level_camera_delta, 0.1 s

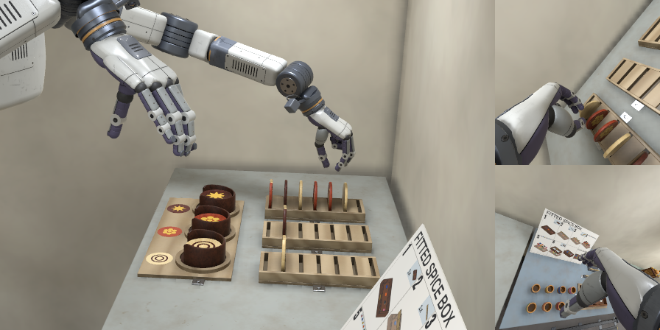R -123 295 937, 0 100 0, 90 0 -44, 96, tips 15 -12 123, 21 106 124, 4 106 125, -13 107 122, -28 104 102. L 217 577 1652, 1 99 11, -96 -2 29, 14, tips 15 -32 124, 23 -61 125, 7 -62 125, -10 -40 66, -21 -39 60. Base. Camera 1511, 1 33 94, 100 -2 0

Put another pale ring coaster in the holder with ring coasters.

R500500500500500500500 L529519501489477500501t500500500i500500500m500500500r500500500l500500500
